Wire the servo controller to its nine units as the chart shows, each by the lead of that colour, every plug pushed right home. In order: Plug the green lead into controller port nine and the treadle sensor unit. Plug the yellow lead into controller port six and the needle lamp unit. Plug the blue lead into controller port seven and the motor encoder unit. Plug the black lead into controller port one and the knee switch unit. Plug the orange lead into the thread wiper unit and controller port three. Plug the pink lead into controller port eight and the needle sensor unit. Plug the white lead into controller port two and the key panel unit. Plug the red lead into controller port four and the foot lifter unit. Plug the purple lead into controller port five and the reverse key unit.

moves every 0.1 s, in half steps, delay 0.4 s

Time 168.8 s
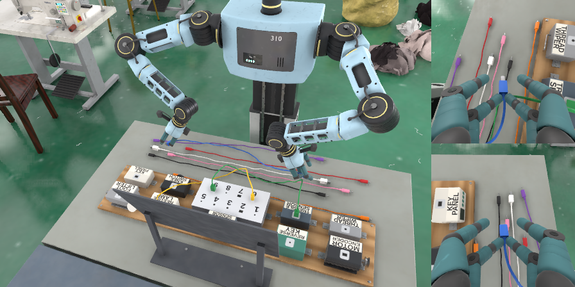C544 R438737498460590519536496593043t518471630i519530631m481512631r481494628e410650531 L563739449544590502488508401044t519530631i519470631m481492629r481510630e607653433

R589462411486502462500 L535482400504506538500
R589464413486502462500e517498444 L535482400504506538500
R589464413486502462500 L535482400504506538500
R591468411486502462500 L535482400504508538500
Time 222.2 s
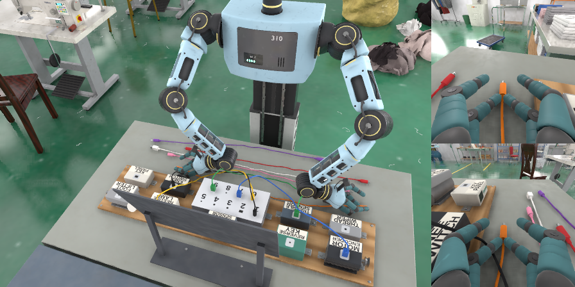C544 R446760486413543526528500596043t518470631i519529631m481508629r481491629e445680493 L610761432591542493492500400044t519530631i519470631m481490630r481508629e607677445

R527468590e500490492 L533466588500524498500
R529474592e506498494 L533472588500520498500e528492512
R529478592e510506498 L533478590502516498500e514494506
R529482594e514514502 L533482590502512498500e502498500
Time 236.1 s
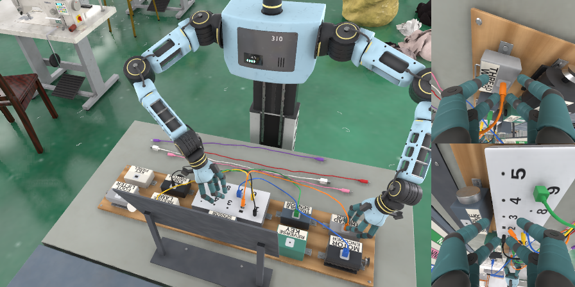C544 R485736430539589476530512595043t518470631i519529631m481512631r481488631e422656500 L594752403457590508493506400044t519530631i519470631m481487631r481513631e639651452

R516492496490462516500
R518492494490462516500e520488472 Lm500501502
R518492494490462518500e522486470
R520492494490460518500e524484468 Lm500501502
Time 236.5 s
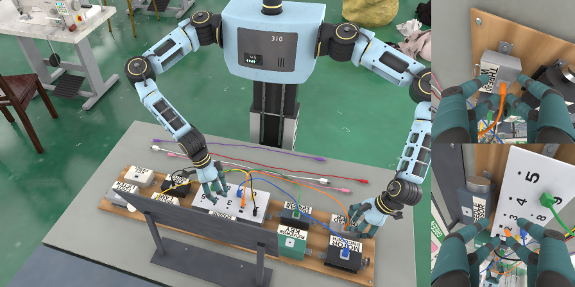C544 R487734428533592480502521598043t518470631i519529631m481512631r481488631e425654496 L594752403457590508493506400044t519530631i519470631m481487630r481512631e639651452

R522494496490460518500e524488470
R522494496492462518500e524490472 Lm500501500
R522494496492462518500 Lm500500498
R522496494490462518500 Lm500498498
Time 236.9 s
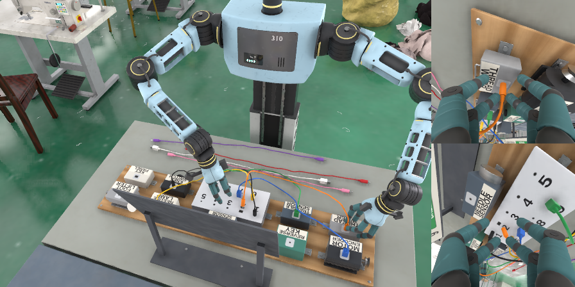C544 R489733427529594481480525595043t518470631i519529631m481512631r481488631e427653492 L594752403457590508493506400044t519530631i519470631m481488632r481512631e638651452

R522496496490462518500 Lm500497498
R522496496490462516500 Lm500498498
R522498498490462516500 Lm500500498
R520500498490462516500 Lm500502500
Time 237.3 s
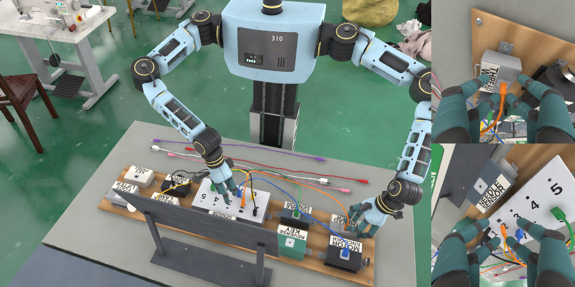C544 R494732426522596483453526584043t518470631i519529631m481512631r481488631e432650486 L594752403457590508493506400044t519530631i519470631m481488632r481512631e639651452

R522500498490462518500 Lm500502501
R520502498490462518500
R520504498492462518500 Lm500501501
R518508500492466516500 Lm500501501
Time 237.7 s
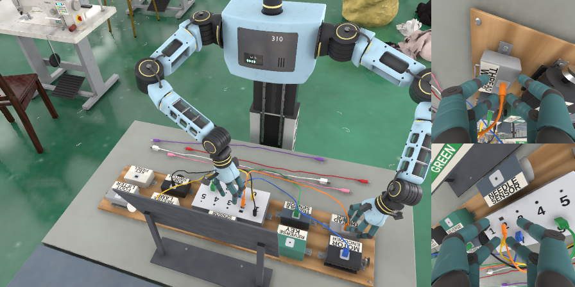C544 R498732425516597481432525569043t518470631i519529631m481512631r481488631e436649483 L594752403457590508493506400044t519530631i519470631m481486629r481512631e639651452

R514508500494472512500 Lm500501502
R510508502496482508500 Lm500502502
Lm500502501
Lm500502500
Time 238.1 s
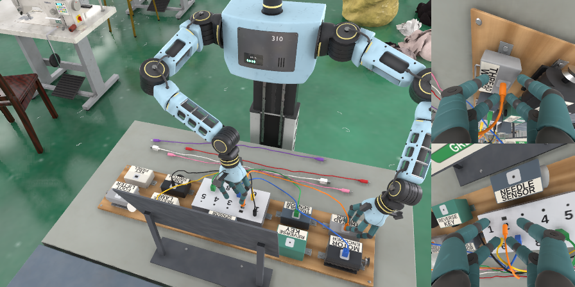C544 R501733424510597479416520550043t518470631i519529631m481512631r481488631e441648479 L594752403457590508493506400044t519530631i519470631m481487631r481512631e639651452

Lm500501498
Lm500500498
Lm500498498
Rm500503500r500497500 Lm500498498
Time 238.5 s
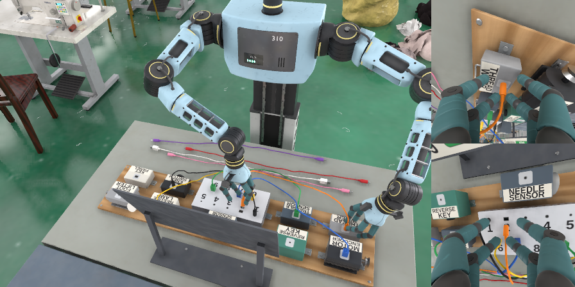C544 R503734424508597478410517540043t518470631i519529631m481512631r481488631e442649478 L594752403457590508493506400044t519530631i519470631m481488632r481512631e639651452

Lm500499498
Lm500501499
Lm500501501
hold
hold
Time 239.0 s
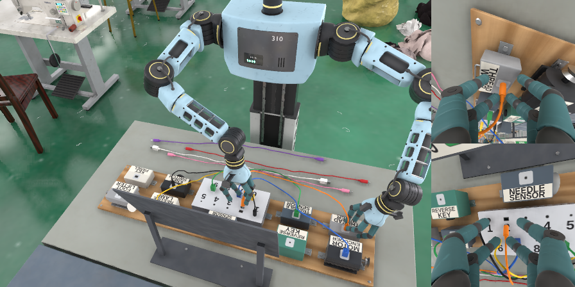C544 R503734424508597478410517540043t518470631i519529631m481513631r481487631e442649478 L594752403457590508493506400044t519530631i519470631m481486630r481512631e639651452

Lm500501501
Lm500502502
hold
Lm500503501
hold
Lm500502498
Lm500501497
Lm500498498
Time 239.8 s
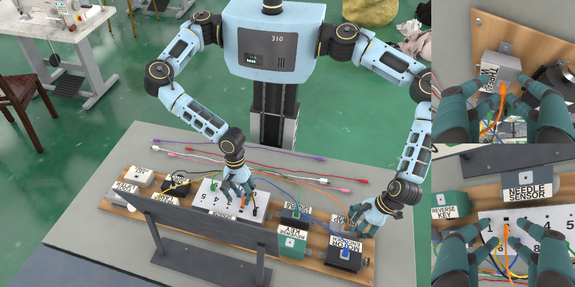C544 R503734424508597478410517540043t518470631i519529631m481515631r481485631e442649478 L594752403457590508493506400044t519530631i519470631m481488632r481512631e639651452

R500506506502502500500 Lm500498498
R502518510508504502500
R502532514512504504500 Lm500500499
R502538510 Lm500501501
R500532508
hold
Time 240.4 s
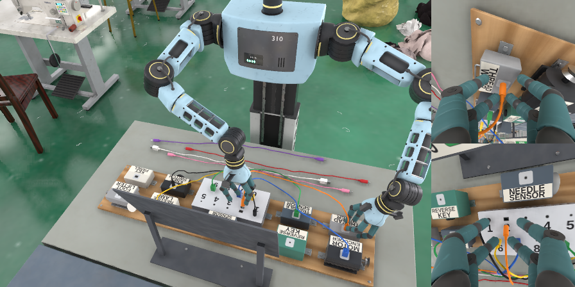C544 R503735424508597478410516541043t518470631i519529631m481515631r481485631e443649478 L594752403457590508493506400044t519530631i519470631m481486630r481512631e639651452

R498506504 Lm500502501
hold
Lm500503501
R500500502
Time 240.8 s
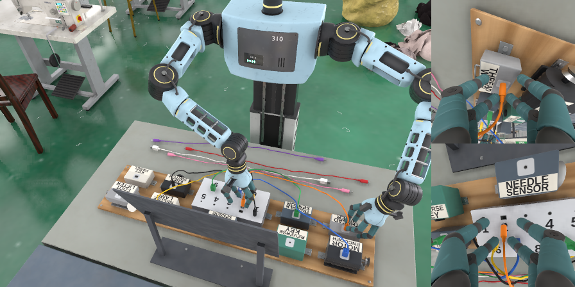C544 R504741426506598483411513543043t518470631i519529631m481515631r481485631e446652477 L594752403457590508493506400044t519530631i519470631m481487631r481512631e639651452

R502504504498502500500
R504508508496502502500 Lm500502499
R504510510494502502500 Lm500502498
R502508508 Lm500501497
Lm500500497
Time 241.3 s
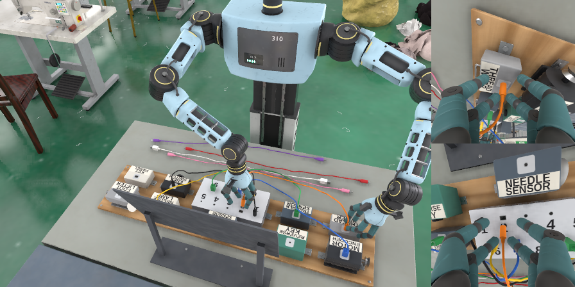C544 R504741426506598483411513543043t518470631i519530631m481515631r481485631e446653477 L594752403457590508493506400044t519530631i519470631m481488632r481512631e639651452

R500500504
Lm500500499
Lm500501501
Lm500501502
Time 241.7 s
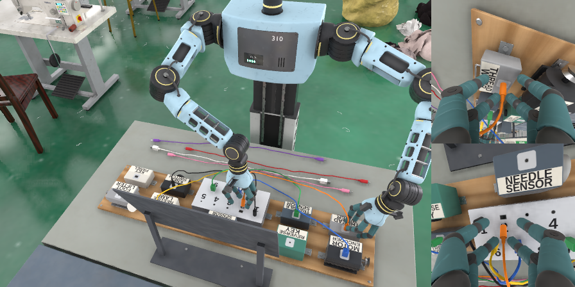C544 R504743427505598480411513544043t518470631i519529631m481515631r481485631e446653477 L594752403457590508493506400044t519530631i519470631m481488631r481512631e639651452

Rm500491499r500509499 Lm500505502
Rm500483493r500517493
Rm500484493r500516493 Lm500504502
Rm500484492r500516492 Lm500502501
Rm500484492r500516492 Lm500500499
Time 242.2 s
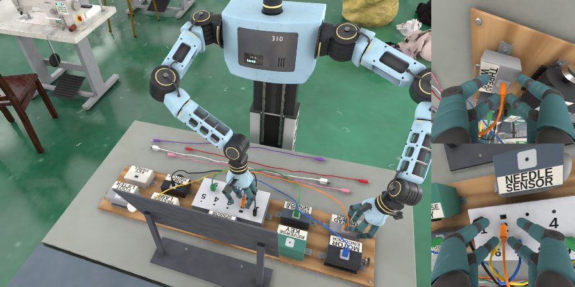C544 R505743427505598480411513544043t518470631i519529631m481514631r481486631e446653477 L594752403457590508493506400044t519530631i519470631m481488631r481512631e639651452

Lm500498498
Lm500494499
Lm500493499
Lm500494498
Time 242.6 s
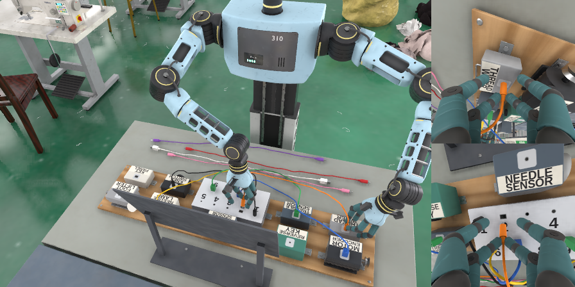C544 R505743427505598480411513544043t518470631i519529631m481509630r481491630e446653477 L594752403457590508493506400044t519530631i519470631m481489633r481513631e639651452

Lm500500499
Lm500503500
Lm500505501
hold
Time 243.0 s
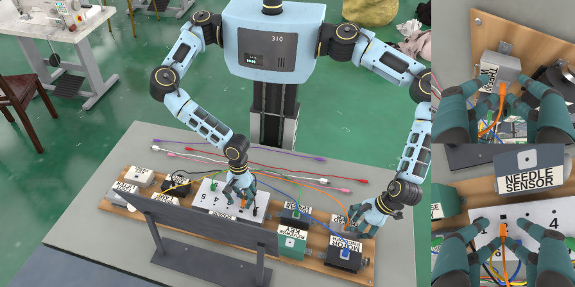C544 R504743427505598480411513544043t518470631i519529631m481509630r481491630e446653477 L594752403457590508493506400044t519530631i519470631m481483631r481513631e639651452

hold
R496480502500504498500
R494464502502510496500 Lm500503500
R490460502504522492500 Lm500504500
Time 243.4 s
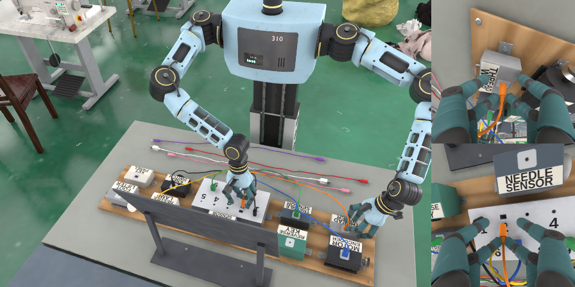C544 R504743427505598480411513544043t518470631i519529631m481509630r481491630e446653477 L594752403457590508493506400044t519530631i519470631m481486631r481513631e639651452

R488468502506532486500 Lm500504499
R486478502508538484500 Lm500504499
R484484504508540482500 Lm500504498
R484488504508540482500e478496514
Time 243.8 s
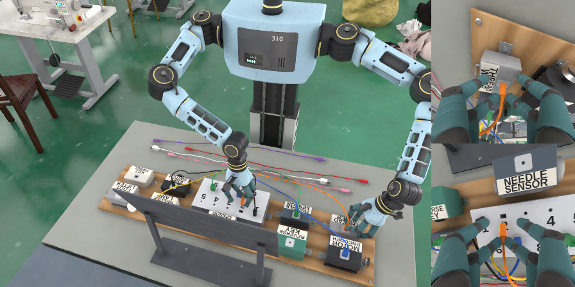C544 R504738427506598481414515549043t518470631i519529631m481509630r481491630e444651478 L594752403457590508493506400044t519530631i519470631m481487632r481513631e639651452

R482490504508542482500e480502514 Lm500504497
R482492502508542482500e478500516 Lm500503497r500499499
R480494504508542482500e478506518
R478494502508540482500 Lm500501499
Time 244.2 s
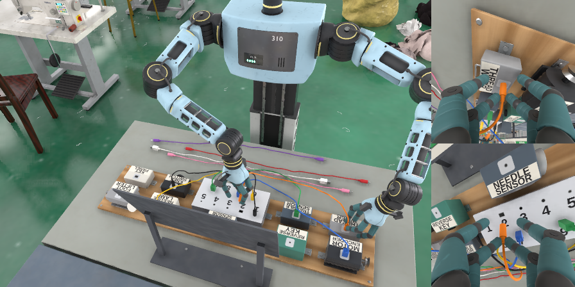C544 R501735427512598484430520568043t518470631i519529631m481509630r481491630e440651481 L594752403457590508493506400044t519530631i519470631m481488631r481513631e639651452

R476494504508540482500 Lm500501501
R476498504508540482500 Lm500500502
R478498504508540482500 Lm500502502
R478498504508542482500 Lm500501502r500500501
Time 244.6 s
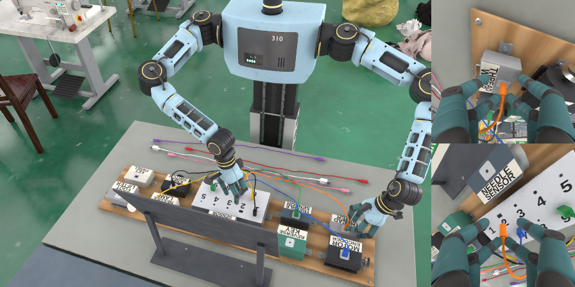C544 R498734427518597485452523585043t518470631i519529631m481509630r481491630e436651484 L594752403457590508493506400044t519530631i519470631m481488629r481512631e638651452

R478500502508542482500 Lm500500502
R478500502508542482500 Lm500499501
R478502504508540484500 Lm500498500
R480502504508540482500 Lm500497499
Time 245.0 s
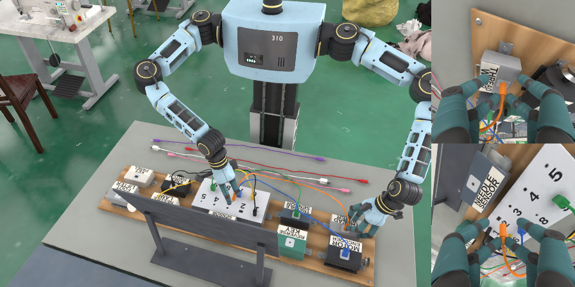C544 R495734427525596484477522595043t518470631i519529631m481509630r481491630e431653488 L594752403457590508493506400044t519530631i519470631m481489632r481512631e638651452

R482504504508540482500 Lm500497498
R482506504508542482500 Lm500497498
R484506506508542482500 Lm500499498
R488508508508542482500 Lm500501500
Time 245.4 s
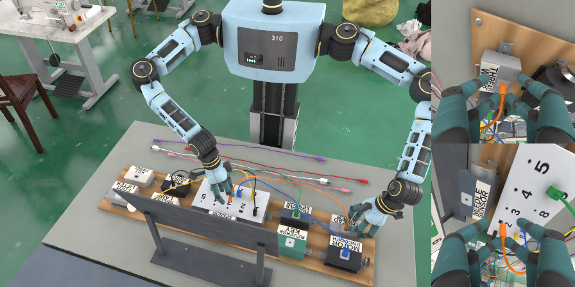C544 R491734427531593482503518598043t518470631i519529631m481509630r481491630e428654492 L594752403457590508493506400044t519530631i519470631m481487632r481512631e638651452

R490510508508540482500 Lm500502501
R492514508508540482500 Lm500502501
R492518508508538484500 Lr500500499
R494524506506532488500
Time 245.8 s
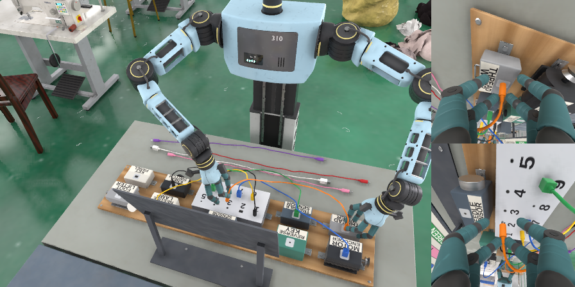C544 R489735427536591478530511595043t518470631i519529631m481509630r481491630e425656496 L594752403457590508493506400044t519530631i519470631m481485630r481512632e638651452

R496526504504522492500 Lm500502500
R496520502 Lm500503501
R498510504500504498500 Lm500504500
Lm500504500
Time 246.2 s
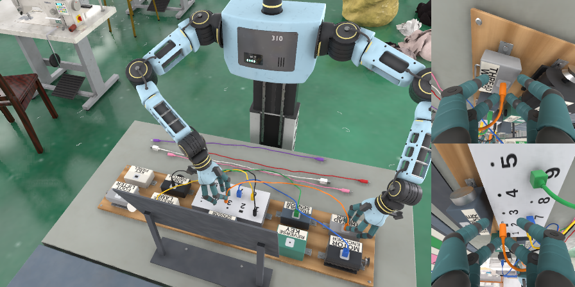C544 R488738428539588474552502586043t518470631i519530631m481509630r481491630e424659499 L594752403457590508493506400044t519530631i519470631m481487631r481512631e638651452

hold
Lm500503498
R500500502500500498500
R502508500500502496500 Lm500501497
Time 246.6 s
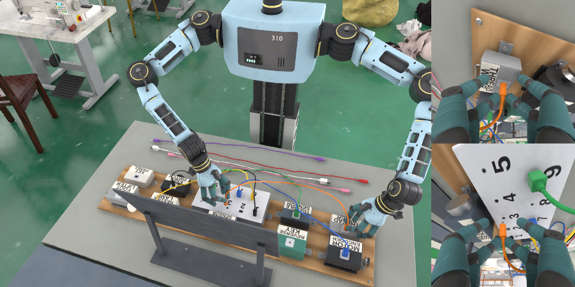C544 R487741428540588473556501583043t518470631i519529631m481509630r481491630e424661500 L594752403457590508493506400044t519530631i519470631m481488632r481512631e638651452

R504514500498502492500 Lm500501497
R504518500 Lm500501498
R502516502 Lm500500499
R500518502500500498500 Lm500500501
R500518504 Lm500501502
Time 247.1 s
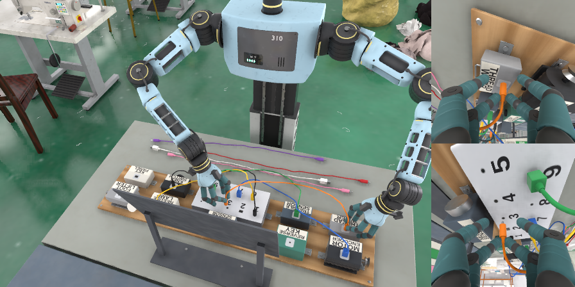C544 R488742428541587473556500583043t518470631i519529631m481509630r481491630e424662500 L594752403457590508493506400044t519530631i519470631m481488630r481512631e638651452

R500514504 Lm500504502
Lm500505501
Lm500503502
Lm500501501
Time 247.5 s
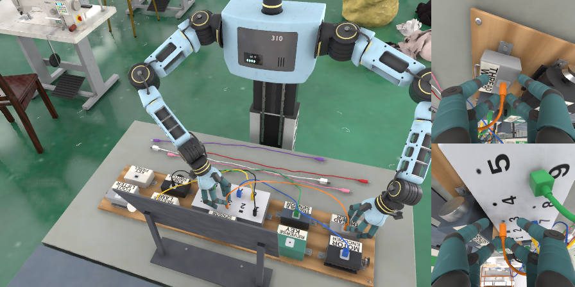C544 R488745428543586472556499583043t518470631i519529631m481509630r481491630e425664500 L594752403457590508493506400044t519530631i519470631m481488630r481512631e638651452

Lm500499500r500500501
R498506500 Lm500497499
R498510500 Lm500493498
R496516502e506500490 Lm500493499
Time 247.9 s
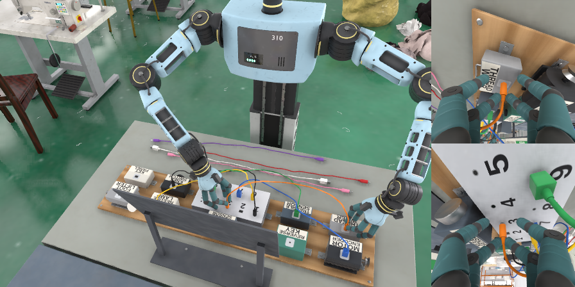C544 R488745428544586472556499583043t518470631i519529631m481509630r481492629e425664500 L594752403457590508493505400044t519530631i519470631m481490632r481513631e638651452

R496526504e508506492 Lm500494498
R496532504 Lm500501500
R498532506 Lm500504500r500499499
Lm500505501
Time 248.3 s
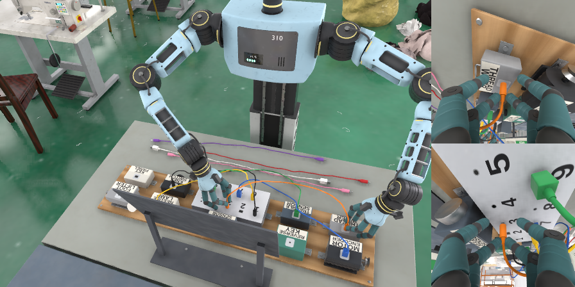C544 R488746428544585472556499583043t518470631i519529631m481509630r481492629e426664500 L594752403457590508493506400044t519530631i519470631m481486631r481513632e638651452

Rt501499501 Lr500498498
R496522504t501498501i500501501 Lr500498498
R496512504t502498502 Lr500498498
R496504504 Lr500498499
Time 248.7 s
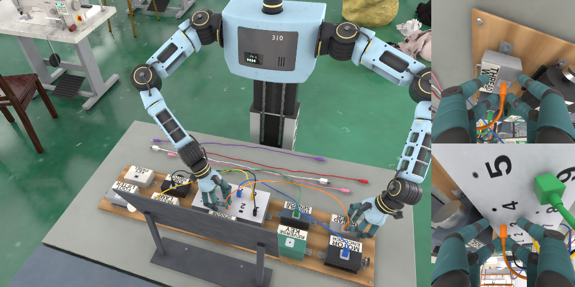C544 R488747428544585471556500583043t518471631i519529631m481509629r481492629e426664500 L594752404457590508493505400044t519530631i519470631m481485631r481513632e638651452

R496502504 Lr500499500
Rt500499499 Lm500501500r500500502
Rt499498498 Lm500502499
Rt499498497 Lm500503499r500500502
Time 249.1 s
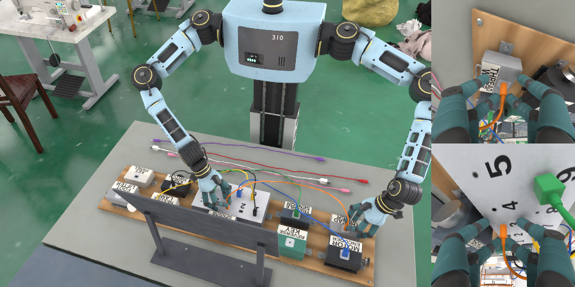C544 R488747428543585471556500583043t518471631i519529631m481509629r481492629e426664500 L594752404457590508493505400044t519530631i519470631m481487631r481512630e638652452

Rt500499499 Lm500504499r500501502
Rm500502499r500497499 Lm500504499
Rt500501501m500508499r500492499 Lr500501501
Rt500501501 Lr500501499
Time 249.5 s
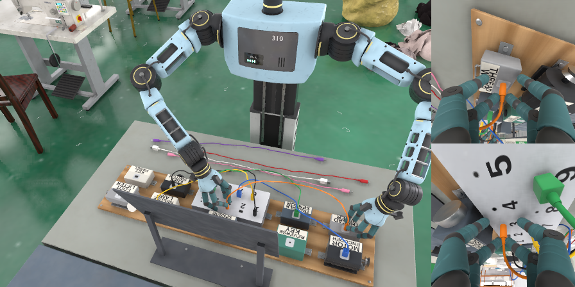C544 R488747428543586472556499583045t518470631i519530632m481509629r481492629e426664500 L594752403457590508493506400044t519530631i519470631m481487631r481512631e638651452

Rm500508499r500492499 Lr500501498
Rt500501501i500499499m500502500r500498500 Lm500502499
Rm500498501r500502501 Lr500499498
Rt501502502i500498499m500496501r500504501 Lm500501499r500499499
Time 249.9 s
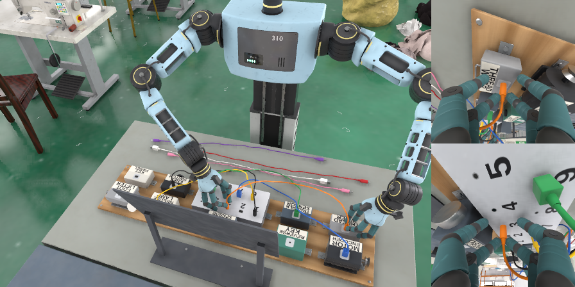C544 R488747428543586472556498583045t518470630i519530632m481514629r481487628e426664500 L594752403457590508493506400044t519530631i519470631m481488631r481513633e638651452

Ri500500499 Lm500500499r500499500
Rt502501501i500501500
Rr500501500 Lm500500501
Rt502499498 Lm500500501
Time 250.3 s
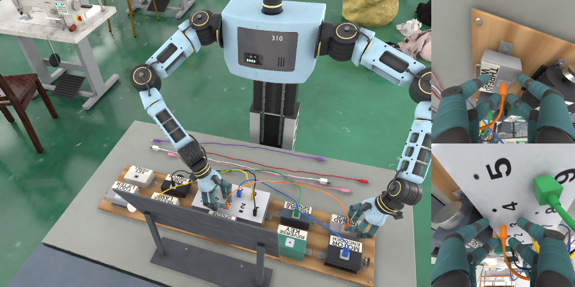C544 R488747428543586472556499583043t518470631i519529631m481515629r481486629e426664500 L594752403457590508493506400044t519530631i519470631m481488631r481513630e638651452

Rt501499497 Lm500500502
Rt500498496
Rt499498498
R498498504t498498500 L500496502m500501500
R492478508t499500502i500500501 L506478500m500501499
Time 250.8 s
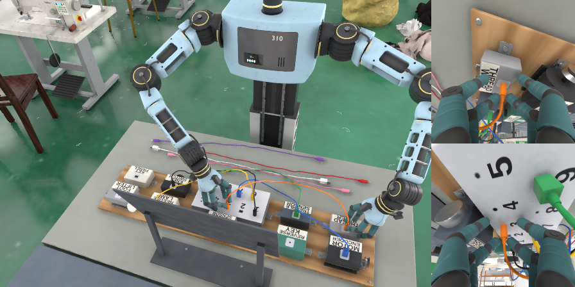C544 R488747428543586472556499583043t520471631i519530631m481513629r481487629e426664499 L594752403457590508493506400044t519530631i519470631m481487631r481513631e638651452

R482454514502500504500t500501502 L514456498500500498500m500502497
R474426520506498512500m500499501r500500501 L522432498498502488500m500501498
R468412528510496522500t500501501r500500502 L526420502496504478500m500500499
R466416534514494532500 L520424506494506468500m500499501
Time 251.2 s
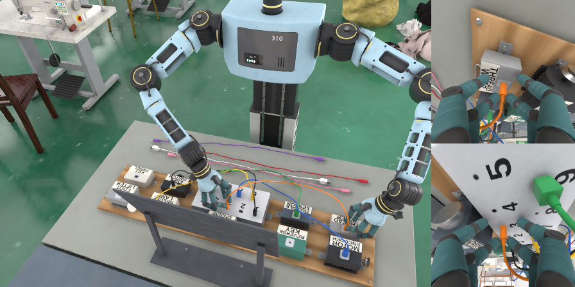C544 R488747428543586472556498583045t518468629i519530631m481513629r481487629e425664500 L594752403457590508493506400044t519530631i519470631m481487632r481513631e639651453

R466432542518492536500 L512436512492506462500
R465454552520492538500m500500501 L504454522492506460500
R463472562520492540500e496460492 L498466532492506460500
R461484572520492540500 L494476544492506460500
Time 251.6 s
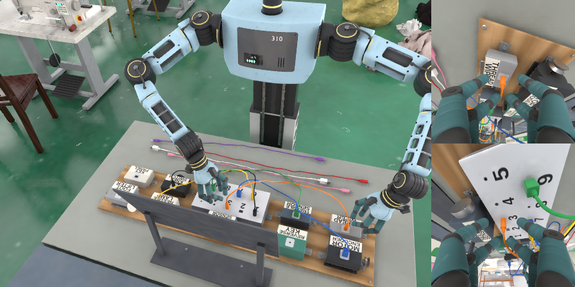C544 R483735431536590476556501583044t518470631i519530632m481513630r481487630e420655502 L598740403465593507492504400044t519530631i519470631m481488630r481513631e644645457

R461490576520492540500 L489484554490506460500
R461492578520494540500 L487494558490506460500
R461494576520494542500 L485500560492506460500
R463500574520494542500 L485506558492506460500
